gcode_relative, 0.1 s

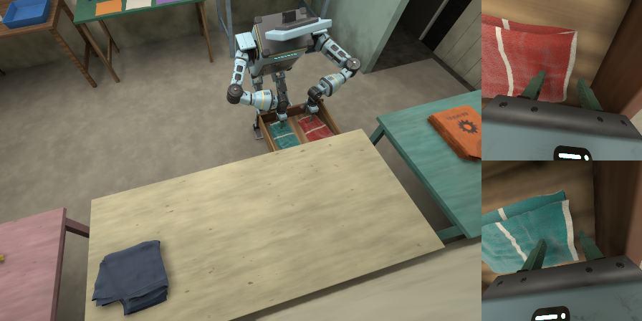R 482 -121 711, 7 -1 -100, -100 1 -7, 62. L 486 104 713, 7 1 -100, -100 2 -7, 62. Base. Camera 1428 -631 2000, -49 11 -86, 28 96 -4

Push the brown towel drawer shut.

T1 G91 G1 X0.4 Y-0.2 Z2.5
T2 G91 G1 X-0.1 Y0.0 Z2.5
